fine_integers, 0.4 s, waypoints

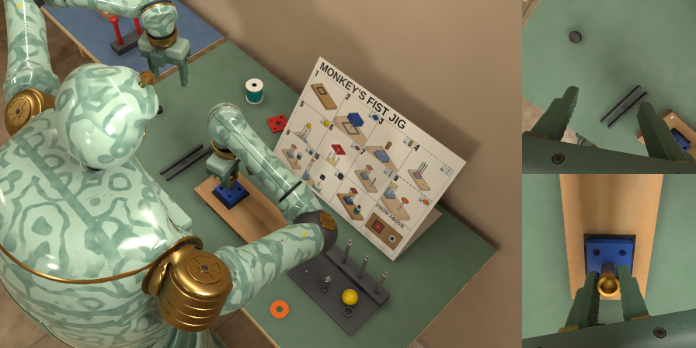R 354 23 87, -1 0 -100, -97 -25 0, 21. L 398 294 198, 0 1 -100, 48 -88 0, 66. Base. Camera -83 -549 1158, 39 41 -83, 73 -68 1
35384,2307,8650,-24787,19289,111,2139,39842,29401,19834,-30395,-7732,-42,6580,0,0,0

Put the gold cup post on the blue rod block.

35343,2411,7724,-24769,19266,102,0,39867,29397,19907,-30413,-7631,-70,6580,30,-25,-2
